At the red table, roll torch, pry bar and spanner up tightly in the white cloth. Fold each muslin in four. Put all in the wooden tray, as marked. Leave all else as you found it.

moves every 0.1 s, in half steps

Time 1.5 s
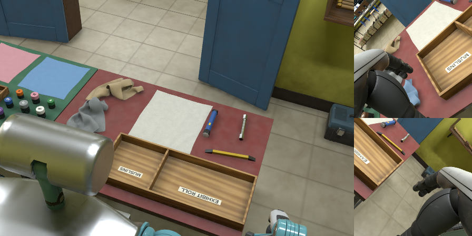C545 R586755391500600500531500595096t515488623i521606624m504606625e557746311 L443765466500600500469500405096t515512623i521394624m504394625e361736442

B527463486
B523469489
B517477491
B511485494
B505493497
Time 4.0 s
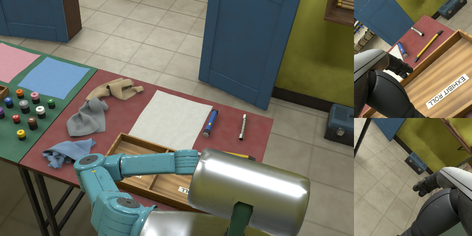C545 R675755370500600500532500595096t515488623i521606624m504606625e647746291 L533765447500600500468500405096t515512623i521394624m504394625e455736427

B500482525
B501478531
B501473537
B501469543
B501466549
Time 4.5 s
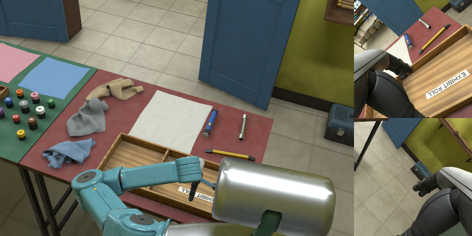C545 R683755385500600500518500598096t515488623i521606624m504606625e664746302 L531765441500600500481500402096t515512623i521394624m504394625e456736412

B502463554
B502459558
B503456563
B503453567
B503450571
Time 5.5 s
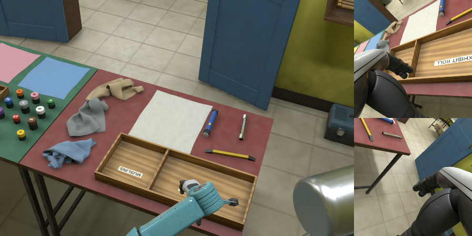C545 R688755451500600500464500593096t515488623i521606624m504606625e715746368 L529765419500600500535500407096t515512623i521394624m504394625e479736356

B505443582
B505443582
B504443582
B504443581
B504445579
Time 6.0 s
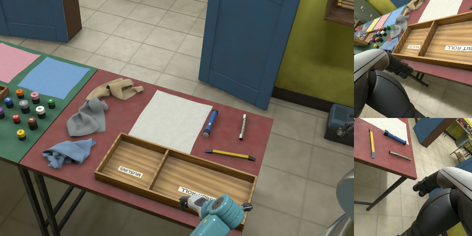C545 R674755487500600500437500578096t515488623i521606624m504606625e726746417 L534765407500600500563500422096t515512623i521394624m504394625e506736331

B504447576
B504448574
B503450571
B503453567
B502456563
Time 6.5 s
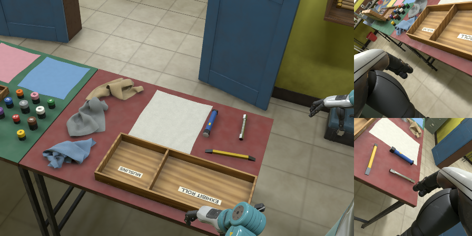C545 R654755514500600500418500557096t515488623i521606624m504606625e722746461 L540765398500600500582500443096t515512623i521394624m504394625e536736317

B502459559
B502463554
B502466549
B501470543
B501474537
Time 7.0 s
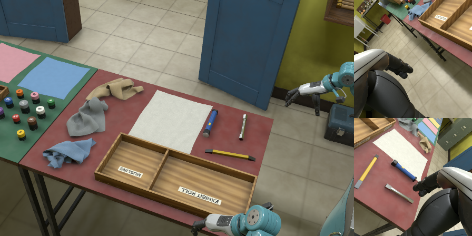C545 R635755528500600500409500540096t515488623i521606624m504606625e712746492 L546765393500600500591500459096t515512623i521394624m504394625e558736313

B501478531
B500483525
B500487518
B500492512
B500496506
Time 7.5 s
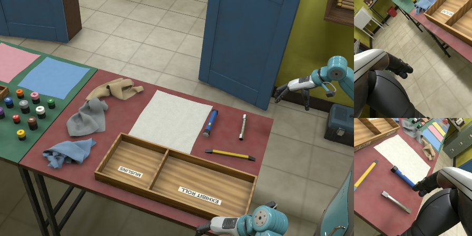C545 R627755533500600500406500533096t515488623i521606624m504606625e706746504 L549765392500600500594500467096t515512623i521394624m504394625e568736312

B500497501
B500492499
B500484500
B500476501
B500469500
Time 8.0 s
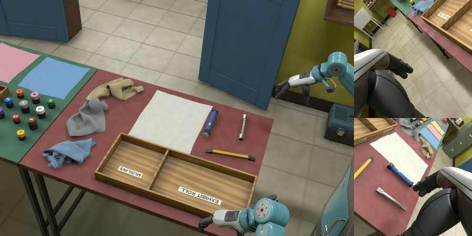C545 R630755540500600500406500533096t515488623i521606624m504606625e708746510 L551765399500600500594500467096t515512623i521394624m504394625e571736318

B500463500
B500457501
B500452501
B500447500
B500443500
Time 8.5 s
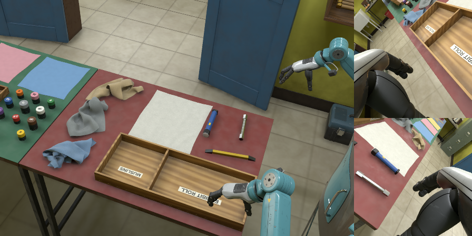C545 R638755565500600500406500533096t515488623i521606624m504606625e716746534 L560765424500600500594500467096t515512623i521394624m504394625e579736342

B500439501
B500435501
B500433501
B500432501
B500431501
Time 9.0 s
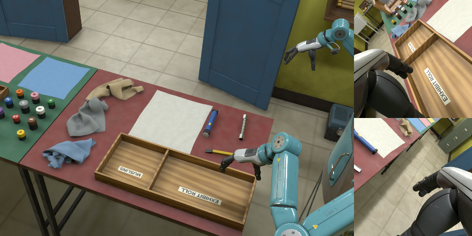C545 R650755600500600500406500533096t515488623i521606624m504606625e728746568 L573765458500600500594500467096t515512623i521394624m504394625e591736376

B500430501
B500430501
B500432500
B500434500
B500437501
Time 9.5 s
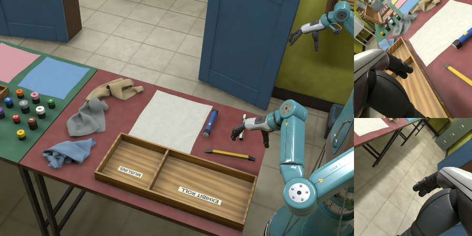C545 R662755636500600500405500533096t515488623i521606624m504606625e740746605 L585765494500600500594500467096t515512623i521394624m504394625e604736412

B500440501
B500444501
B500449500
B500455500
B500460500
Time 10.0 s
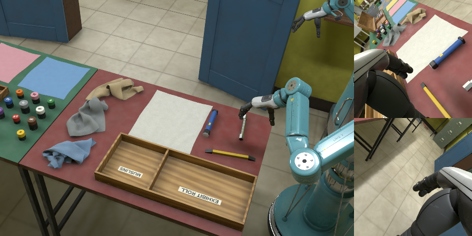C545 R672755664500600500405500532096t515488623i521606624m504606625e750746633 L595765522500600500595500467096t515512623i521394624m504394625e614736440

B500466501
B500473501
B500480500
B500486500
hold
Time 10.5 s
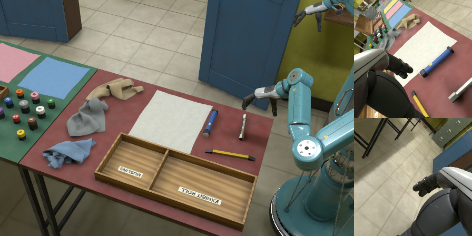C545 R675755675500600500405500532096t515488623i521606624m504606625e754746646 L599765533500600500595500468096t515512623i521394624m504394625e619736453

hold
hold
hold
hold
hold
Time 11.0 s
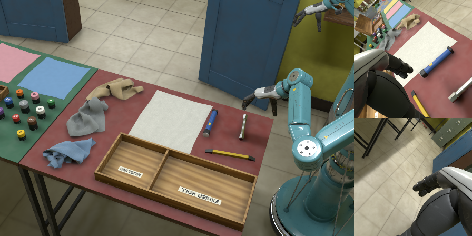C545 R675755675500600500405500532096t515488623i521606624m504606625e754746647 L598765533500600500595500468096t515512623i521394624m504394625e619736453

hold
hold
B500499502
B500495507
B500490514
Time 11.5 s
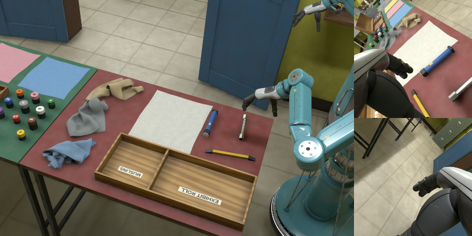C545 R674755675500600500405500531096t515488623i521606624m504606625e753746648 L599765532500600500595500469096t515512623i521394624m504394625e620736453

B501485521
B501480527
B501476533
B501472539
B502468545
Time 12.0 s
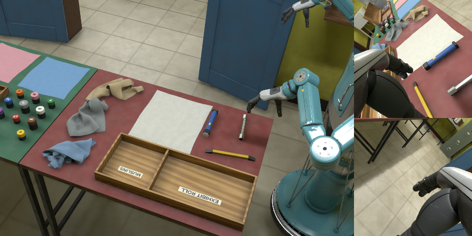C545 R660755682500600500402500519096t515488623i521606624m504606625e743746663 L603765530500600500598500481096t515512623i521394624m504394625e633736455

B503465550
B503461555
B503457560
B503454564
B504452568
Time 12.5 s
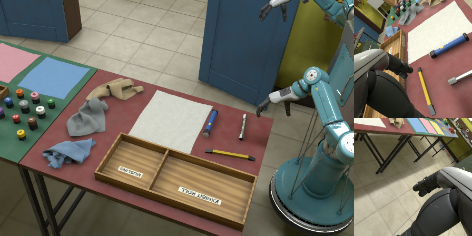C545 R632755689500600500400500496096t515488623i521606624m504606625e719746689 L612765528500600500600500504096t515512623i521394624m504394625e657736461

B504449571
B505447575
B505445577
B505444579
B505443581
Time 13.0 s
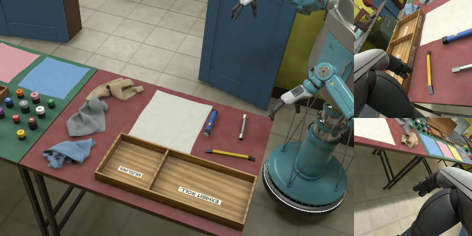C545 R595755688500600500406500466096t515488623i521606624m504606625e679746713 L624765529500600500594500533096t515512623i521394624m504394625e686736478

B506442582
B506442582
B506442582
B505442582
B505443581
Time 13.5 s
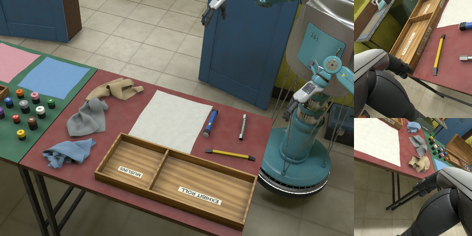C545 R558755675500600500421500438096t515488623i521606624m504606625e629746726 L635765533500600500579500562096t515512623i521394624m504394625e711736504

B505444579
B505445576
B505447574
B504450571
B504452568
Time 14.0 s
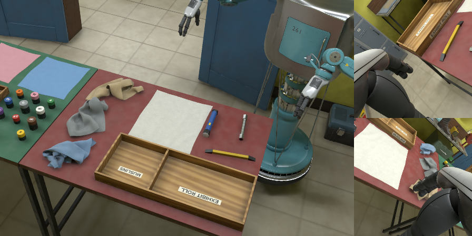C545 R529755654500600500442500418096t515488623i521606624m504606625e582746723 L644765540500600500558500582096t515512623i521394624m504394625e725736535

B503455564
B503458559
B503461554
B502465549
B502469544
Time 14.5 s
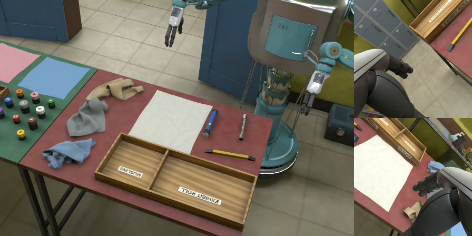C545 R512755634500600500461500408096t515488623i521606624m504606625e548746711 L648765547500600500539500592096t515512623i521394624m504394625e729736560

B502473538
B501478532
B500482526
B500486519
B500491513
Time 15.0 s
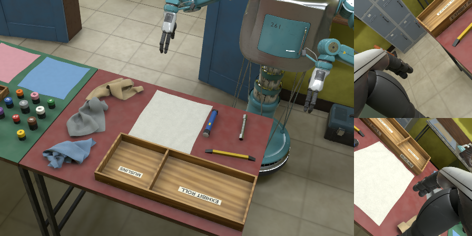C545 R506755623500600500471500404096t515488623i521606624m504606625e532746702 L650765550500600500529500596096t515512623i521394624m504394625e729736573

B500495506
B501496501
B503490500
B506480500
B510469500
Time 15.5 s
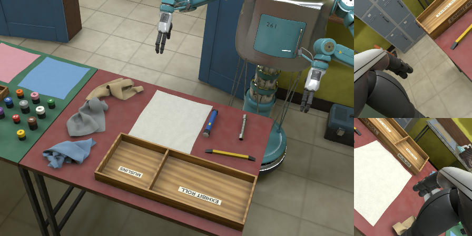C545 R500755622500600500471500404096t515488623i521606624m504606625e526746702 L645765550500600500529500596096t515512623i521394624m504394625e724736574

B513460500
B514453500
B516447500
B518442500
B519439500
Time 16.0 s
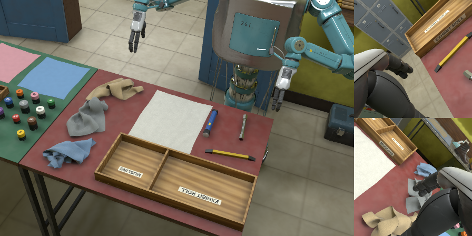C545 R469755622500600500471500404096t515488623i521606624m504606625e498746701 L614765550500600500529500596096t515512623i521394624m504394625e696736574

B519438500
B519438500
B519440499
B518443499
B516448500
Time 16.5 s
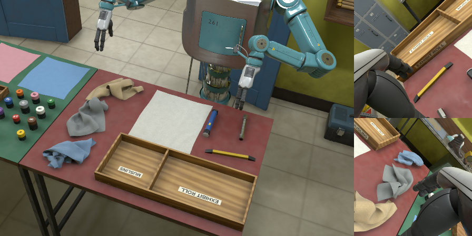C545 R434755621500600500471500404096t515488623i521606624m504606625e462746701 L579765550500600500529500596096t515512623i521394624m504394625e660736573

B514454500
B511462500
B509471500
B506481500
B503491500
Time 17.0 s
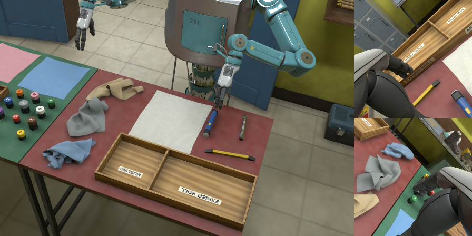C545 R416756621500600500471500404096t515488623i521606624m504606625e442746701 L561765550500600500529500596096t515512623i521394624m504394625e640736573

hold
hold
hold
hold
hold
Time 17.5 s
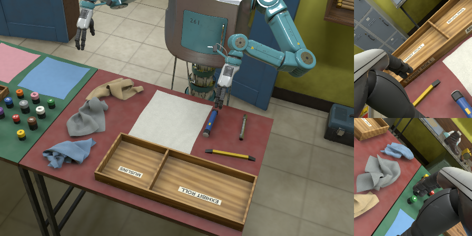C545 R416755621500600500471500404096t515488623i521606624m504606625e442746701 L561765550500600500529500596096t515512623i521394624m504394625e639736573

hold
Lm500501500
L498506501500506500500t500499500i500501500
L498512504500514500500t500498501i500502501m500503500
L499520506500524500500t500494502i500505502m500504500
L499524506500530500500t500496501i500504501m500502500
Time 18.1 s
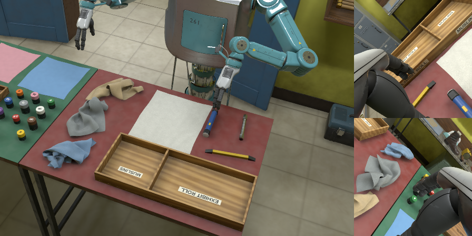C545 R416755621500600500471500404096t515488623i521606624m504606625e441746701 L561768551500600500541500591096t515509624i521397625m504397625e642736575

L497526505500534500500t500496501
L497526505500534500500t500492502i500503501m500501501
L498526507500534500500t500498500i500498499m500504500
L498526507501534502500t500497500m500505500
L498528507501534502500t500500499
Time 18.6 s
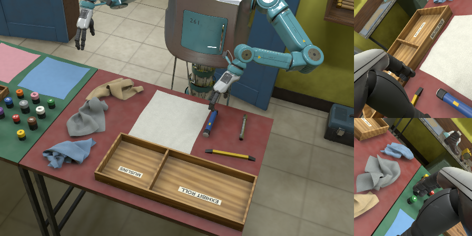C545 R416755621500600500471500404096t515488623i521606624m504606625e441746701 L560775552500600500567500574085t516503625i521404627m504401625e648735578

L498528507498532501500t499499499i500500498m500505500
L498526507498532501500t499498499i500502498m500505500
L496526508500534500500t500495501i500497499m500502500
L497526505500534500500t500499500i500497499m500501500
L497526505500534500500t500496500i500503500m500505500
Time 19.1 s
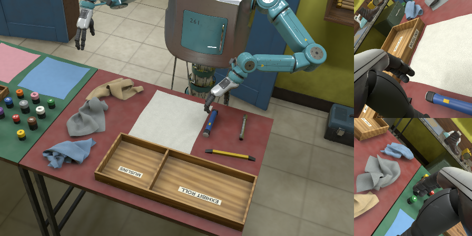C545 R416755621500600500471500404096t515488623i521606624m504606625e441746701 L559782554500600499587500550080t515499625i521403626m504406625e652734580

L498526507501532502500t500498500i500508500m500505500
L498526507500532500500t500497500i500510500m500505500
L498526507500534500500t500497500i500503500m500504500
L496526508500534500500i500503500m500505500
L496528508500534500500t500497500i500503500
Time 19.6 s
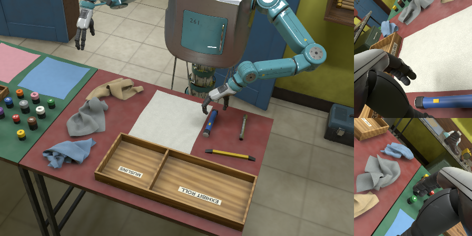C545 R416755621500600500471500404096t515488623i521606624m504606625e441746701 L558789556500600500598500522067t515495625i521412626m504414625e651734580

L497528505500534500500t500497500i500503500m500505500
L497526505500534500500i500503500e487496487
L498526507500532500500t500497500i500503500m500505500
L498526507500532500500t500497500i500503500
L496526508500534500500t500494500i500504500m500505500
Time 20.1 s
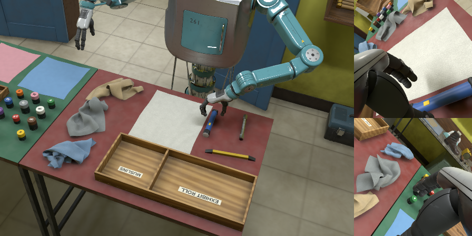C545 R416755621500600500471500404096t515488623i521606624m504606625e441746701 L558796558500600500600500491057t515491625i521417626m504420625e648734577

L498526507500534500500t500497500i500504500
L498526507500534500500t500497500i500504500m500503500
L498522507500528500500t500496500i500505500m500502500
L497516505500520500500
L500508503t500496500
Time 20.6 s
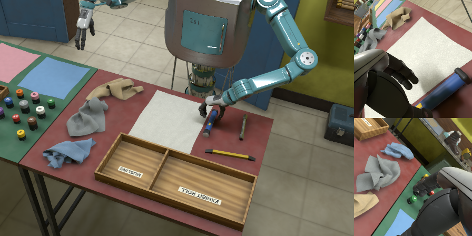C545 R416755621500600500471500404096t515488623i521606624m504606625e441746701 L557802559499600500595500467046t515485625i521423626m504424625e643737575

Lt500496499i500504499m500502499
L500500500t500492499i500506499m500503499
Lt500499500i501500500m500499500
hold
L500506500i500496500
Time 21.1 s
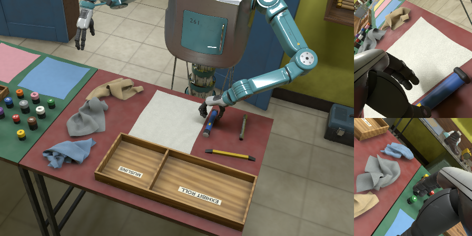C545 R416755621500600500471500404096t515488623i521606624m504606625e441746701 L557802559500600500595500467042t515481625i521425626m504424625e643737575

L499514498502500499500
L497526500
L496536498
L496538498499498498500
L496532498
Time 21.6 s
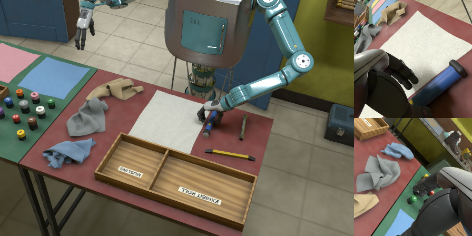C545 R416755621500600500471500404096t515488623i521606624m504606625e441746701 L556810559501600500595499468044t515482625i521424625m504423625e640740576

L499520498500498500500
L499508498
hold
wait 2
Lt500493500i500505500m500505500
Lt500488500i500511500m500511500
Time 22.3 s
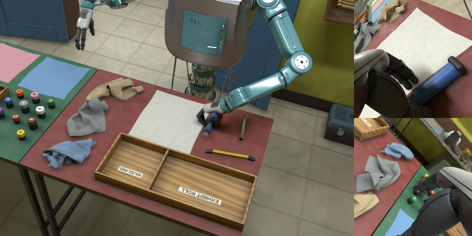C545 R416755621500600500471500404096t515488623i521606624m504606625e441746701 L556812559500600500595500469042t515481625i521424625m504424625e639741576

Lt500487500i500511500m500512500
Lt500489500i500511500m500512500
Lt500497499i500501500m500501500
Lt501491497i500505499m500502499
L500502500t502482493i500509496m500504497
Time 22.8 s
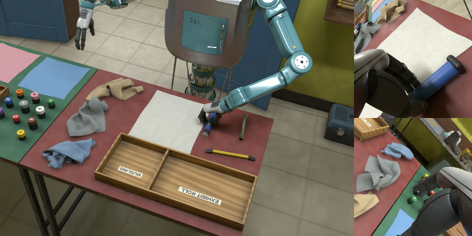C545 R416755621500600500471500404096t515488623i521606624m504606625e441746701 L556811559500600500595500469021t515471625i521435625m504434626e639741576

Lt502478492i500513496m500507497
Li499513496m500507497
Lt502479493i499515496m500508497
Li499515495
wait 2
L496480501
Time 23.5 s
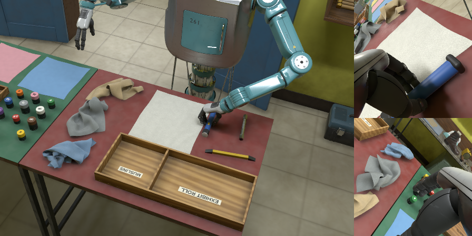C545 R416755621500600500471500404096t515488623i521606624m504606625e441746701 L556812559501600500595500469018t515469624i521436625m504435625e639742576

L490462503
L484456505500492500500
L481462508500484500500
L478474508500476500500
L475484507500470500500
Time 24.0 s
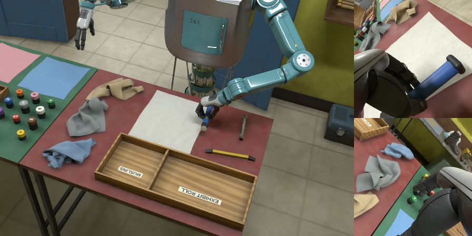C545 R416755621500600500471500404096t515488623i521606624m504606625e441746701 L552803560501600500598499479018t515469624i521436625m504435625e640739575

L473494511500468500500e497504500
L473498511500466500500e494508502
L472500510500466500500
L472498510498466501500
L473500511498466501500
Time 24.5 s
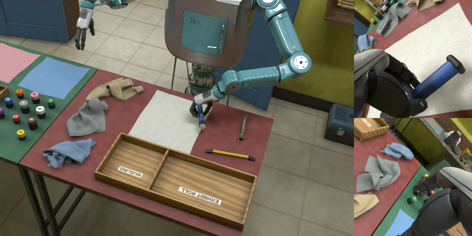C545 R416755621500600500471500404096t515488623i521606624m504606625e441746701 L544802563501600500600499509018t515469624i521436625m504435625e638742576

L475500510500466500500
L472500510501466502500
L472498510500466500500
L473498511500466500500
L472498510498466501500
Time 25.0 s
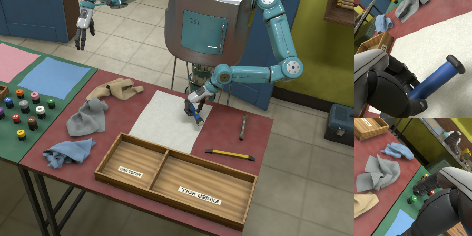C545 R416755621500600500471500404096t515488623i521606624m504606625e441746701 L537802565501600501592499539018t515469624i521436625m504435625e632751580

L472500510498466501500
L473500509500466500500
L475500510500466500500
L473500511500466500500
L472498510500466500500
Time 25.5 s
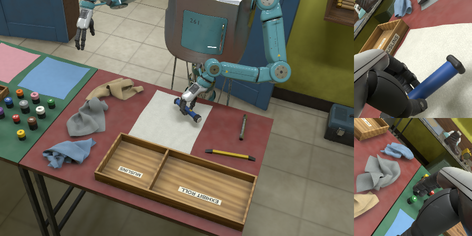C545 R416755621500600500471500404096t515488623i521606624m504606625e441746701 L530802568500600501575500566018t515469624i521436625m504435625e622759586

L472498510499468498500
L473498511497468500500e450520517
L473500511500466500500e450518517
L473502509500466500500
L472504510500468500500
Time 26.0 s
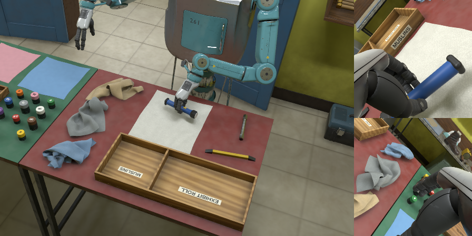C545 R416755621500600500471500404096t515488623i521606624m504606625e441746701 L523802570500600500551500586018t515469624i521436625m504435625e609765591

L475510510499470498500
L476516509499474498500
L481526508500484500500
L485532507
L493524503
